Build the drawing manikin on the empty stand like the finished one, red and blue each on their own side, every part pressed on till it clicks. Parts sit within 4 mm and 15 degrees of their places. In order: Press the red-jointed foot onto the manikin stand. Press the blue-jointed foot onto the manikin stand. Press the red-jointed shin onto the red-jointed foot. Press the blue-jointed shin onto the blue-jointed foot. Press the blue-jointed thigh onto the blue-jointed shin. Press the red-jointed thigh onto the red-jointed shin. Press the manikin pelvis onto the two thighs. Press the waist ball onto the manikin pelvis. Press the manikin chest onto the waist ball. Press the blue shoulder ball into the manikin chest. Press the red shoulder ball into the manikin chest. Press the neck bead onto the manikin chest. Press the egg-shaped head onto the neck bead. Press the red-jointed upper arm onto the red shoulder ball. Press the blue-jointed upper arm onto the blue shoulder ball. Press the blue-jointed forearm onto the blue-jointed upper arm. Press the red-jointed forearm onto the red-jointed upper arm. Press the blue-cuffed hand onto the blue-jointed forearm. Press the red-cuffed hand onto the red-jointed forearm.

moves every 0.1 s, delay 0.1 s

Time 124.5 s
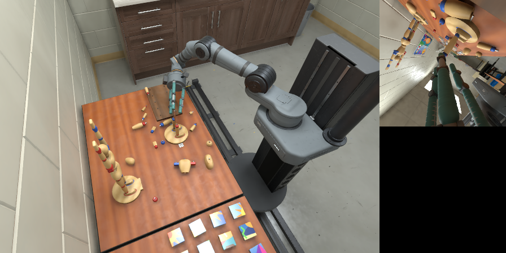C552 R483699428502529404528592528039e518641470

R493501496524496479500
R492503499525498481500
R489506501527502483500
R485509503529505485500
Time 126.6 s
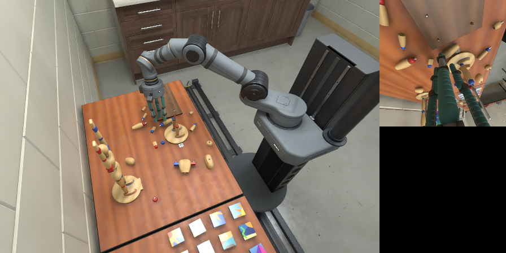C552 R463717430511596473578509562039e506621435

R501519494502502499500
R501520494501501499500
R501515496
R501509499
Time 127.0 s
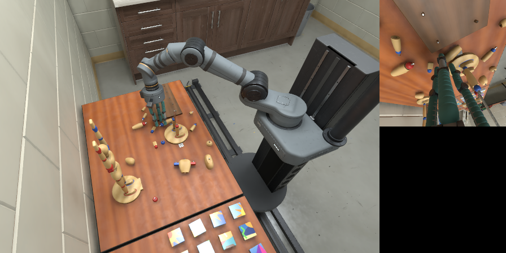C552 R464724428512596474580506560035e504624433

R501504500
hold
hold
hold
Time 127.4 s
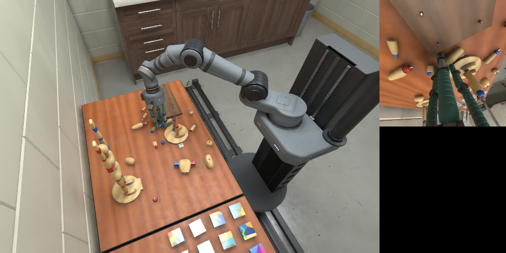C552 R464726428512596475580506560035e504625433

R500500500500500500465
hold
hold
hold
hold
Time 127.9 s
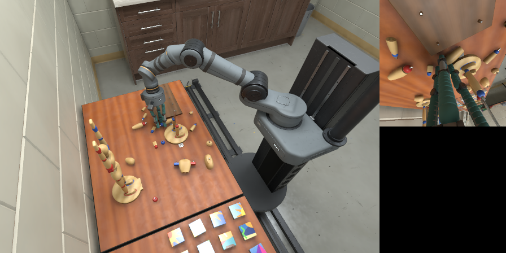C552 R464726428512596475580506560026e504624433

hold
hold
hold
R500499500
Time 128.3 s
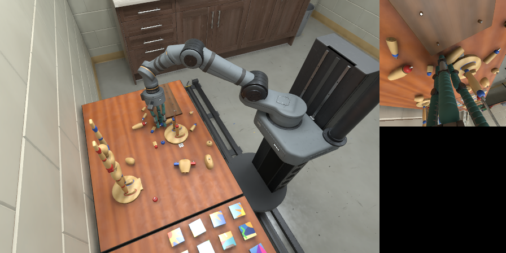C552 R464726428512596474580506560025e504625433

R500496500
R500489500
R501481500
R507473501496498499500
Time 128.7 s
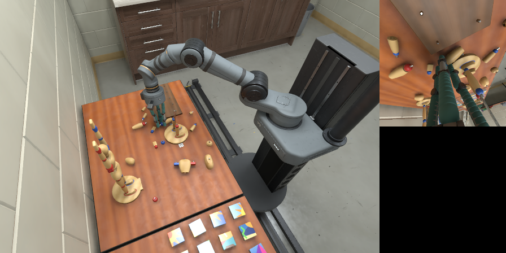C552 R464723428511596474580506560025e505622433

R515466504491494498500
R524464506483489497500
R532466505476485497500
R533471504471485500500
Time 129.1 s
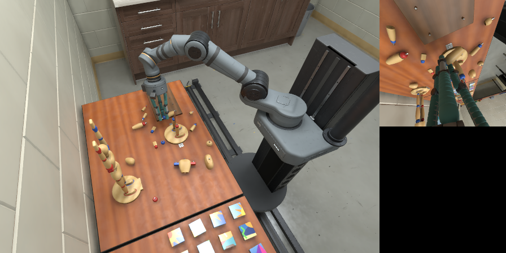C552 R471708429517590460573516567025e510619442

R531478501468486504500
R527483499467488508500
R522485499467491511500
R516483502468494515500
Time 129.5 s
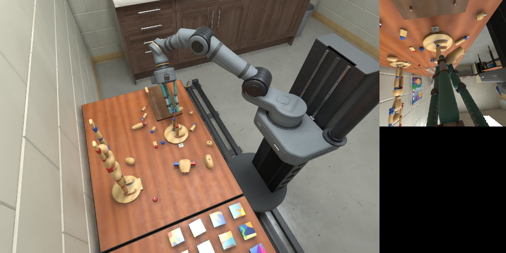C552 R484699429521567428556552564025e515626458

R510481505469497518500
R504479505471501520500
R499478502473504522500
R495477497476506523500
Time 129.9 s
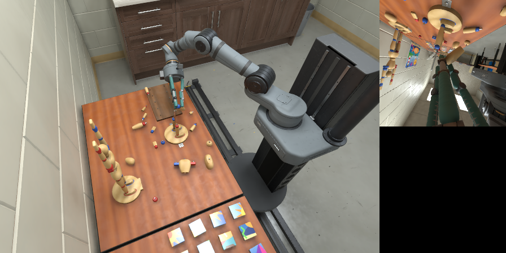C552 R487691431508534406535587534025e521635471

R492478491478509524500
R490483486482509521500
R491491482488507515500
R494498481494504509500
